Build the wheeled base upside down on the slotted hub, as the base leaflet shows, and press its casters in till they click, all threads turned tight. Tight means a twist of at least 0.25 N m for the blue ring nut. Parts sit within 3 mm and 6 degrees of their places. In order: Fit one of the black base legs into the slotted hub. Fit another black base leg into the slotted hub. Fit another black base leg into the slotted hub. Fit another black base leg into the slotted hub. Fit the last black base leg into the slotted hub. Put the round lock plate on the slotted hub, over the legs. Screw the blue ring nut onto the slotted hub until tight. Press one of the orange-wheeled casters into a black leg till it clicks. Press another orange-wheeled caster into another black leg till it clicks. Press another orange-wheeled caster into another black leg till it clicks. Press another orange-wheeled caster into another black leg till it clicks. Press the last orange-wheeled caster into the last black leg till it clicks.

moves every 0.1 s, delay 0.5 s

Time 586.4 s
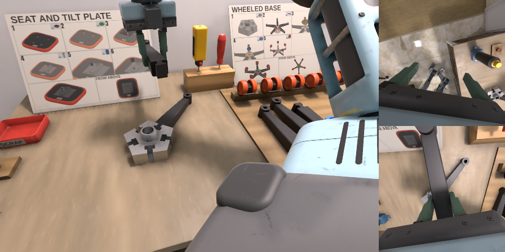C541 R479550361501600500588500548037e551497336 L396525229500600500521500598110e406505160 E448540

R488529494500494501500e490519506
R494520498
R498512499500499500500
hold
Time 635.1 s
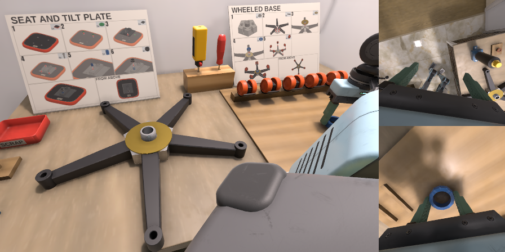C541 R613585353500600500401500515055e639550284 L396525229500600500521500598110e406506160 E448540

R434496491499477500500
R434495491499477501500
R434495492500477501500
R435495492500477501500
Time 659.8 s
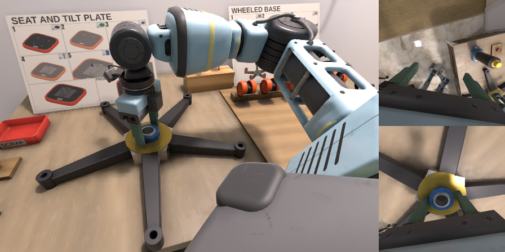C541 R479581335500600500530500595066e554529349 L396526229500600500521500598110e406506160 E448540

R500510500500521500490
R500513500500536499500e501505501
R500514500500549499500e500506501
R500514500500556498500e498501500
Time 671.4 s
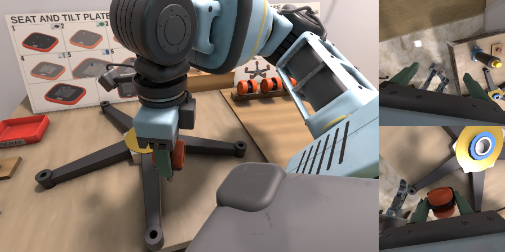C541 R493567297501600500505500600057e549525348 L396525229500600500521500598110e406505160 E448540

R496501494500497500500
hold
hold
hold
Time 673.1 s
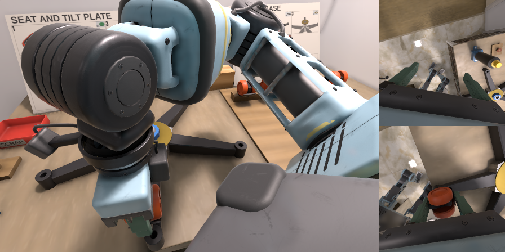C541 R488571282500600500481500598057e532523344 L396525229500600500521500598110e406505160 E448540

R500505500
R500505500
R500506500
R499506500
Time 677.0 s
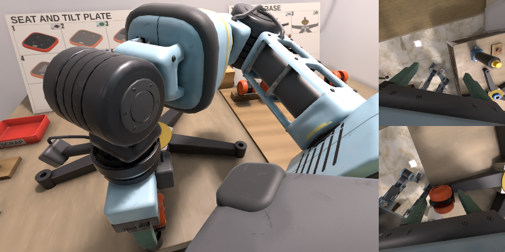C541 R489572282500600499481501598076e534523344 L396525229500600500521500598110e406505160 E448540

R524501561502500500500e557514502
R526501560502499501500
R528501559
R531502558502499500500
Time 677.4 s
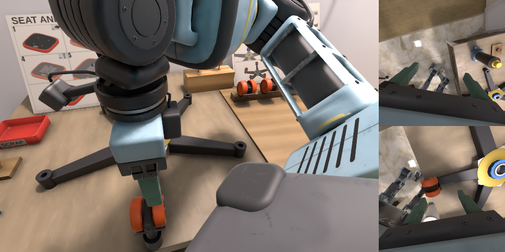C541 R493560296500600500480500598076e552521347 L396526229500600500521500598110e406505160 E448540

R533502557
R534501555502500500500
R536501554502500500500
R538501553502499500500
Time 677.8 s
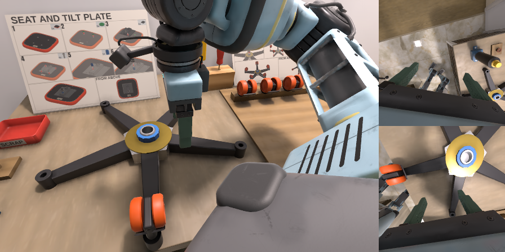C541 R504560322499600502479498598076e576527347 L396525229500600500521500598110e406505160 E448540

R541501552502499500500
R543501550503500500500
R542502546
R542502544502500500500
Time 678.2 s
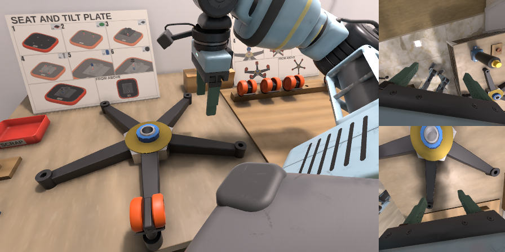C541 R518561346499600503479497598076e592534342 L396525229500600500521500598110e406505160 E448540

R538504538502499500500
R531507530
R522509522
R515509515
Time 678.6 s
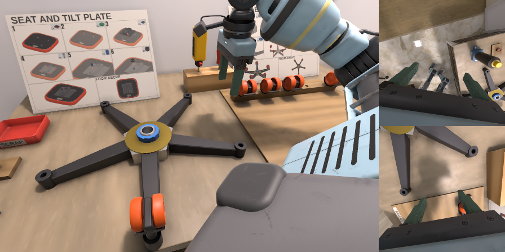C541 R536561368498600505478494597076e602539338 L396525229500600500521500598110e406505160 E448540

R508507508501500500500
R503504503
hold
hold
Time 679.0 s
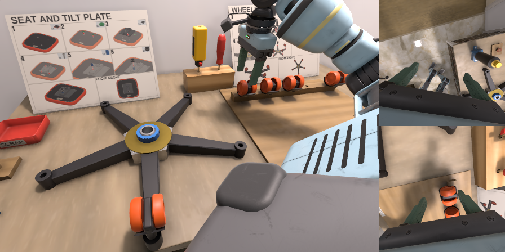C541 R551563382498600506477493597076e606542335 L396525229500600500521500598110e406505160 E448540

R498507501500502500500
R497515502500503500500
R497522502
R498525502501501500500
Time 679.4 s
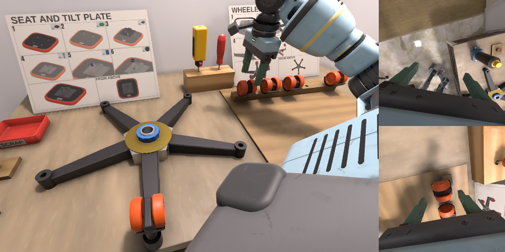C541 R554566385498600507477493597076e607543334 L396525229500600500521500598110e406505160 E448540

R499522502
R500516501
R500509500
hold
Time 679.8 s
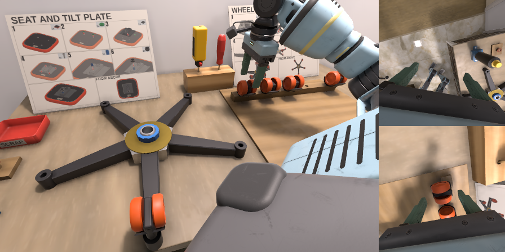C541 R553570386498600507479493598076e607544334 L396525229500600500521500598110e406505160 E448540

hold
hold
R500499500500500500460
R500499500500500500460
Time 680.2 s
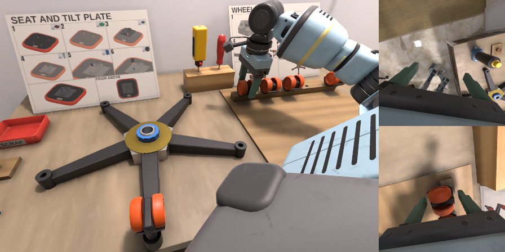C541 R553578386498600508480492598076e609545333 L396525229500600500521500598110e406505160 E448540

R500500500500500500460
R500500500500500500460
R500500501500500500490
R500500500500500500490
R500495500500500500490
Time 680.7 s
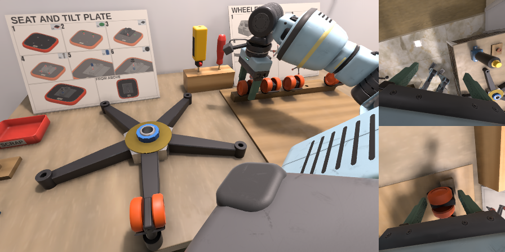C541 R553579386498600508480492598066e609545333 L396525229500600500521500598110e406505160 E448540

R500486500
R497474499
R494463496500502500500
R482465490499506499500
R464478481498512499500
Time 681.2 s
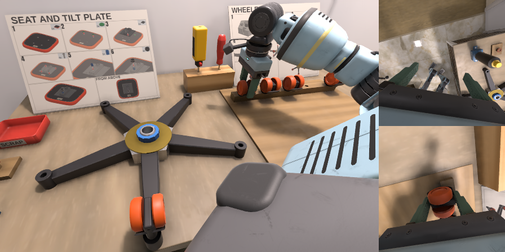C541 R553578386498600508480492598057e609545333 L396525229500600500521500598110e406505160 E448540

R451494479498516499500
R445502482497518500500
R442506490497519501500
R441508498497520501500e458485517
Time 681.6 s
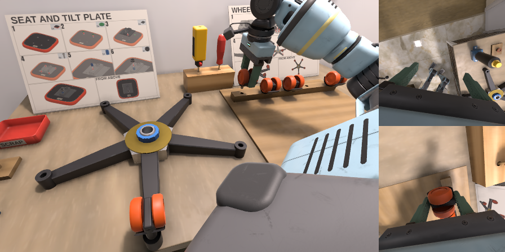C541 R549565384499600507484493598057e604541336 L396525229500600500521500598110e406505160 E448540

R445508506498519501500
R450508512498517501500
R458506515499514501500
R466505515499511501500
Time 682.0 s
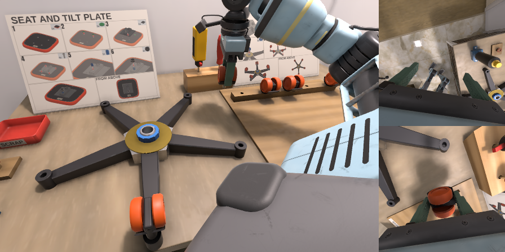C541 R527564377501600504510496599057e591533342 L396525229500600500521500598110e406505160 E448540

R476505513499508501500
R484503510500506501500
R491502506
hold
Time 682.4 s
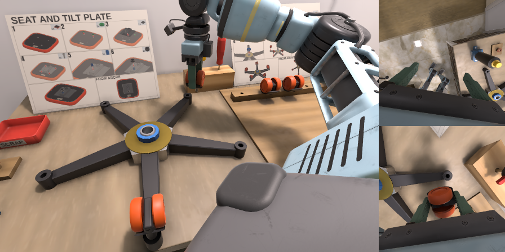C541 R506568381501600501534499594057e572528348 L396526229500600500521500598110e406505160 E448540

R500500500500500500500
hold
R500499500
hold
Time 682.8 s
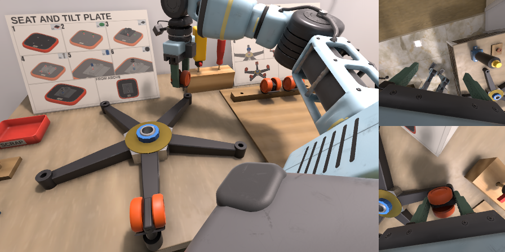C541 R498569385500600500543500590057e564527349 L396526229500600500521500598110e406505160 E448540

hold
R501500500
R503502500
R505503499
R505503498
R505502498
R505502499
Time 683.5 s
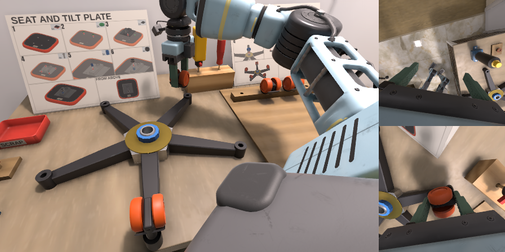C541 R497569385500600500543500590057e564527349 L396526229500600500521500598110e406505160 E448540

R505503499
R505503499
R503503499
R501503500
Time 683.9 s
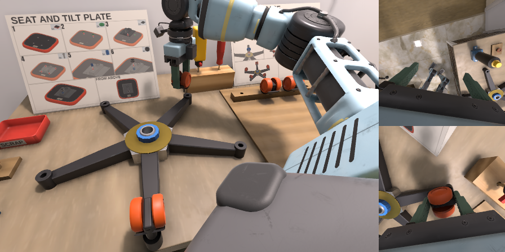C541 R499571385500600500543500591057e566528348 L396526229500600500521500598110e406505160 E448540

R500504500
R500505500
R500505500
R500505500e500505501
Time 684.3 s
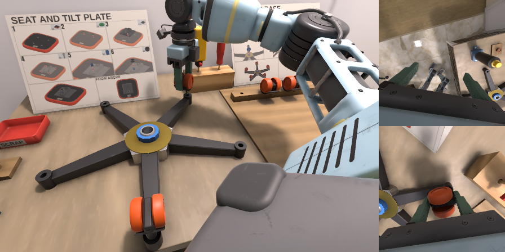C541 R501572384500600500543500590057e568528348 L396526229500600500521500598110e406505160 E448540

R500506500
R500506499
R500505500
R500505500
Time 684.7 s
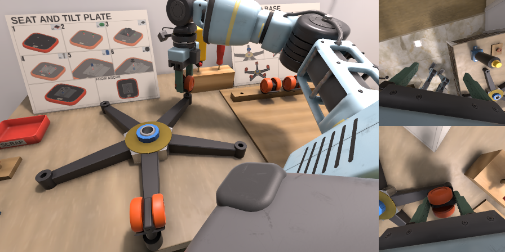C541 R501574384500600500543500590057e568529348 L396526229500600500521500598110e406505160 E448540

R500505500
R500506500
R500507500
R500509500
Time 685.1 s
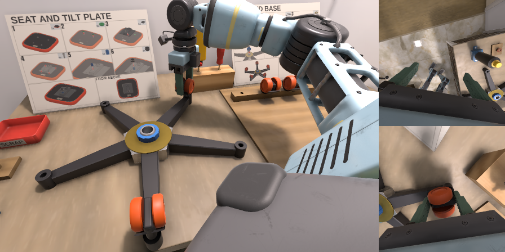C541 R501576384500600500542500591057e569530349 L396525229500600500521500598110e406505160 E448540

R501511500
R501514500
R501516500
R501519501
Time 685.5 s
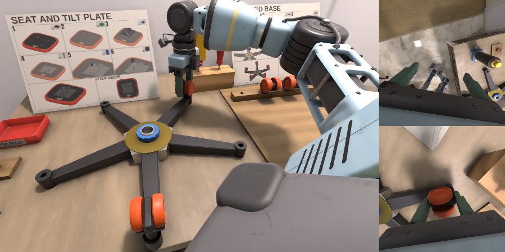C541 R501578384500600500543500590057e569531349 L396525229500600500521500598110e406505160 E448540

R501521501
R499502502500500500500
R500501502498500500500
hold
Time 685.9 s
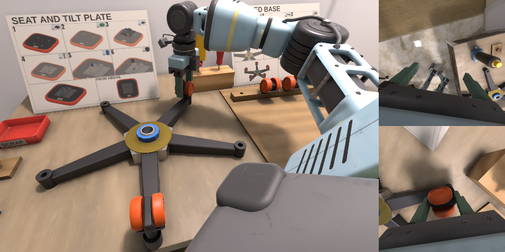C541 R501578385500600502543498590057e569531349 L396525229500600500521500598110e406505161 E448540

hold
hold
hold
R501500500
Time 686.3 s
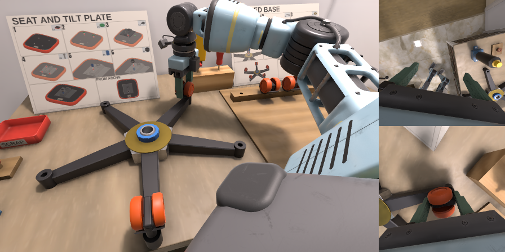C541 R501578384499600502542499591057e569530349 L396525229500600500521500598110e406505160 E448540

R501499499499500499500
R501497499
hold
R500497500
hold
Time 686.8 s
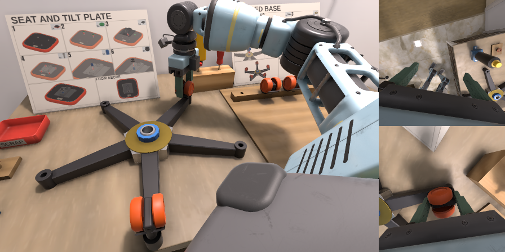C541 R501578384499600501543500590057e569531349 L396525229500600500521500598110e406505160 E448540

hold
hold
R500500500500500500500
hold
hold
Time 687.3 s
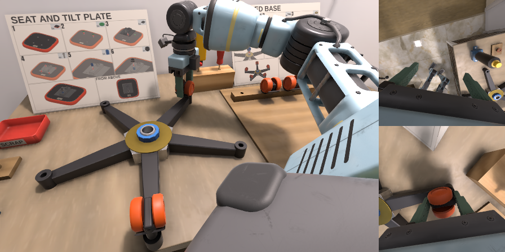C541 R501578384500600501543499590057e569530349 L396525229500600500521500598110e406505160 E448540

R500499500
R500499500500500500519
hold
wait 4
Re501491498
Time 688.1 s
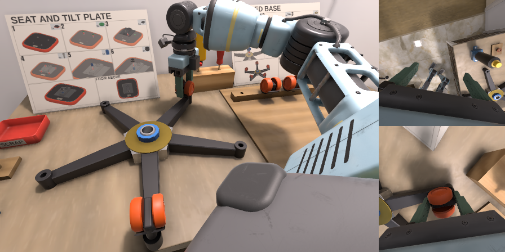C541 R501578384500600501543499590070e569530349 L396525229500600500521500598110e406505160 E448540

Re500484497
Re499484497
R500500500499500500500e498486497
Re499485496
Re498484496
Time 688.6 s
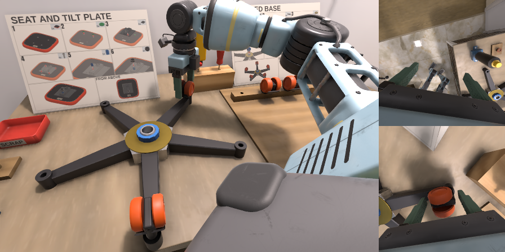C541 R501578384500600500543499590076e569529348 L396525229500600500521500598110e406505160 E448540

Re498483495
Re497483495
Re496484495
Re495483494
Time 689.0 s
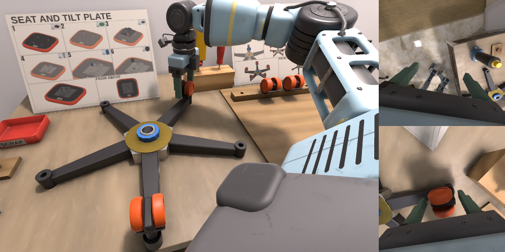C541 R501578384500600500543500590076e568522347 L396525229500600500521500598110e406505160 E448540

R500499500e495484494
Re494482493
Re492481492
R499500500501500500500e491482492
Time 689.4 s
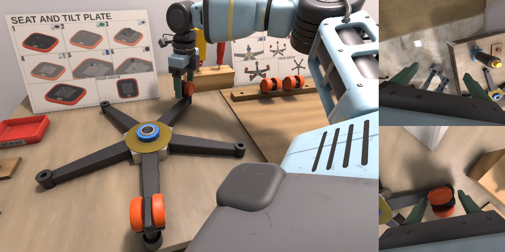C541 R501578384500600499543501590076e567515345 L396525229500600500521500598110e406505160 E448540

Re490483492
R500498500e490484492
R500488500e497489494
R502475500
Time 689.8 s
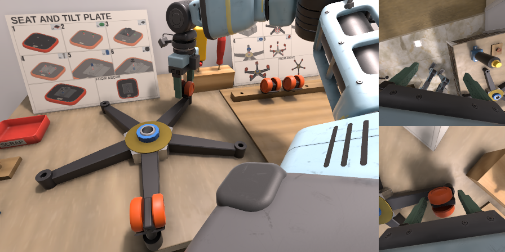C541 R501578384500600499543501590076e564507342 L396525229500600500521500598110e406505160 E448540

R509463498500498500500
R521459495500496500500
R540469492501493500500
R557485490501490499500
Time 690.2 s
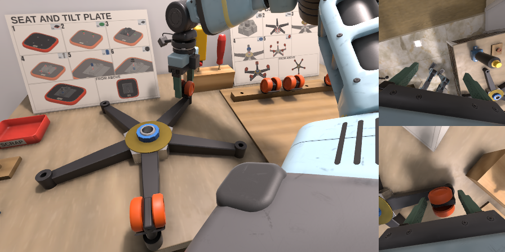C541 R502576384500600500543500590076e561501339 L396525229500600500521500598110e406505160 E448540

R562497491501489499500e561513488
R560500493501489499500e558525490
R556501496501490499500e552532491
R552502499501490499500e542523487
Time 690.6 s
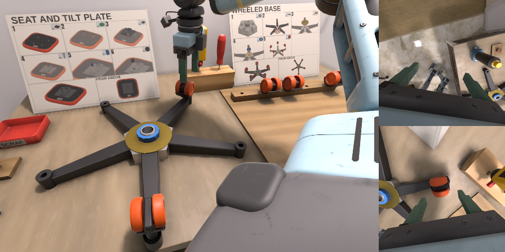C541 R511561382500600501538499593076e572498336 L396526229500600500521500598110e406505160 E448540

R550502501501490499500e532504480
R554501503501490499500e529497475
R559501507502489499500e528499474
R562501511502488499500e525501476
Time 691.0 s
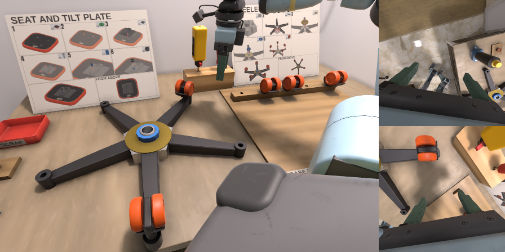C541 R535560379500600503522498597076e597507331 L396525229500600500521500598110e406505160 E448540

R564501515501488499500e520501479
R561501518501489499500
R558501520502489499500
R550503519502490500500
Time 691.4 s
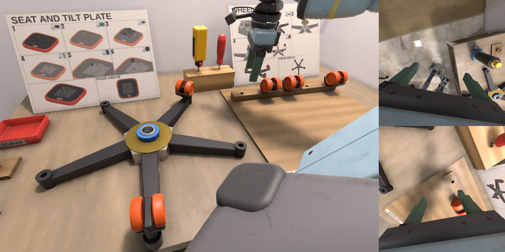C541 R557561381499600505506496600076e610509322 L396525229500600500521500598110e406505160 E448540

R539507517501492500500
R527509513501495499500
R517509509501497499500
R509506505
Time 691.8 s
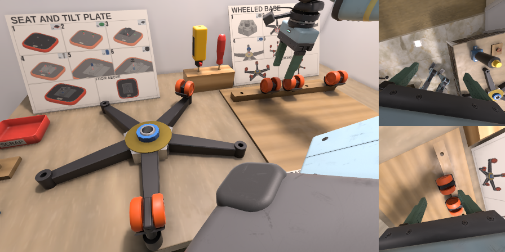C541 R583561388499600506488494599076e618511315 L396525229500600500521500598110e406505160 E448540

hold
hold
hold
R498508501500499500500
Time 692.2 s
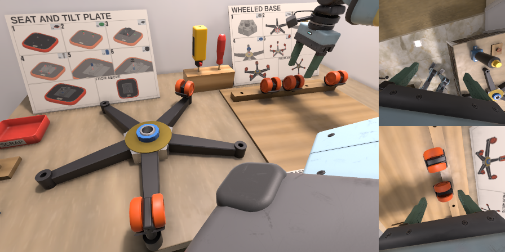C541 R596565394498600507480493598076e619514315 L396525229500600500521500598110e406505160 E448540

R496517502
R496524503
R498527502
R499524502
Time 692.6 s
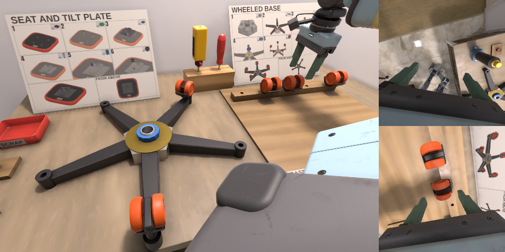C541 R597565394498600507479492598076e619514315 L396525229500600500521500598110e406505160 E448540

R499517502
R500509501
hold
hold
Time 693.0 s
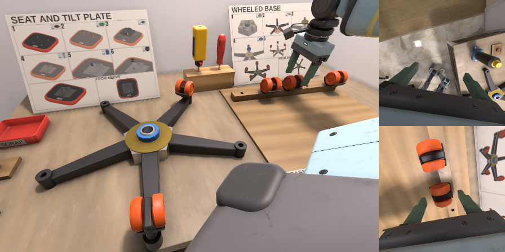C541 R595575395498600507478493597076e619517317 L396525229500600500521500598110e406505160 E448540

hold
R500500500500500500460
R500500500500500500460
R500500500500500500460
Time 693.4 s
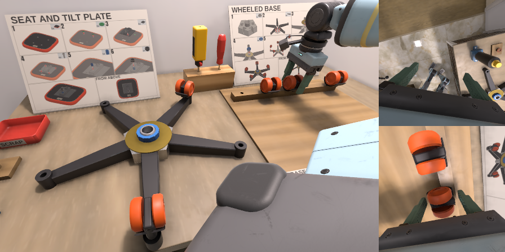C541 R595579395498600507478492597076e619518317 L396525229500600500521500598110e406505160 E448540

R500500500500500500490
R500494500500500500490
R500484500500500500490
R498469499500502500500
R494455497500504500500
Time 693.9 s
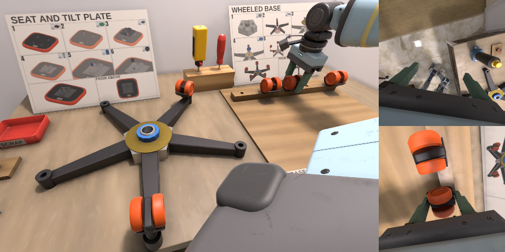C541 R595579395498600507478492597057e619518317 L396525229500600500521500598110e406505160 E448540

R483450492500510500500
R469454486499519500500e490479499
R458466480498527500500
R453480475498531500500
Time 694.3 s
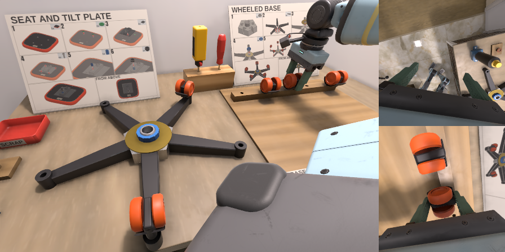C541 R595575395498600507479493597057e619517317 L396525229500600500521500598110e406505160 E448540

R453493472498532500500
R454500470498533501500
R457505468499534501500
R458510465499534501500
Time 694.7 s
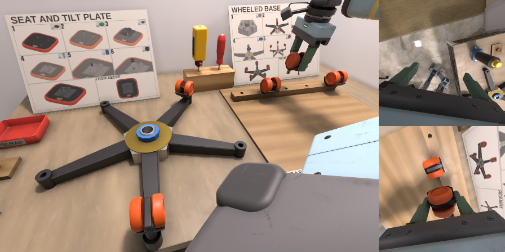C541 R586555391500600507500493600057e615508316 L396525229500600500521500598110e406505160 E448540

R461513463499534502500e491481493
R463515461498534502500e489480493
R465516458499534502500e488480492
R467518456499533502500e489483492
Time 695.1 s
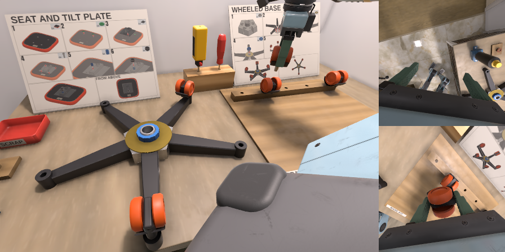C541 R566552379503600504546495588057e611501315 L396525229500600500521500598110e406505160 E448540

R470517456499533502500e494492497
R474516456499532502500e496495498
R478515460500528502500e498499501
R483513466500523502500e497498501
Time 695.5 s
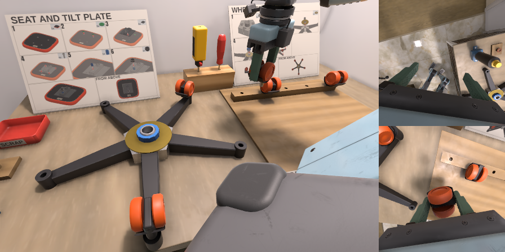C541 R550558362503600501583496555057e606493312 L396525229500600500521500598110e406505160 E448540

R487511474500517502500e496497500
R492508482500512501500e497499501
R495505489499507501500e499502502
R498502496499503501500e501502502
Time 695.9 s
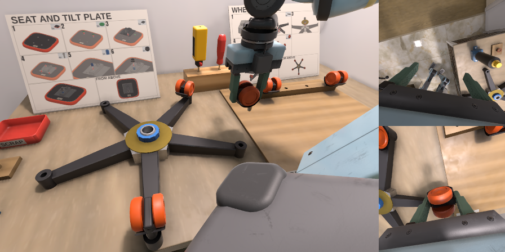C541 R538564343502600500599498512057e604489311 L396525229500600500521500598110e406505160 E448540

R500500499
hold
hold
hold
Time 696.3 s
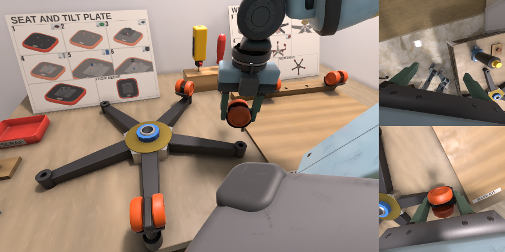C541 R533569333500600500599500488057e603489311 L396525229500600500521500598110e406505160 E448540

R500500499
R499501497
R499502496
R499503495501500499500
